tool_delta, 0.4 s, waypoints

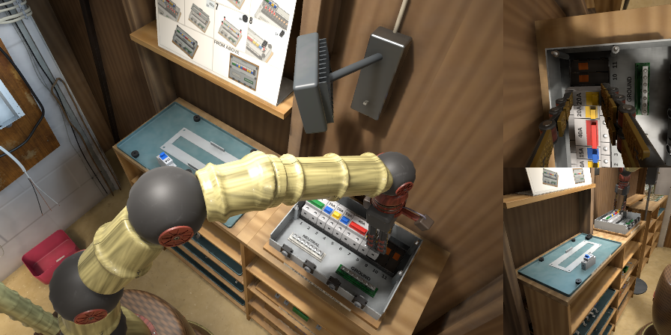R 314 806 406, 22 98 3, -61 16 -77, 43. Base. Camera 919, -1 79 61, 100 1 0

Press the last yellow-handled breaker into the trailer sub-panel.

R498501506503500500490 B500500500
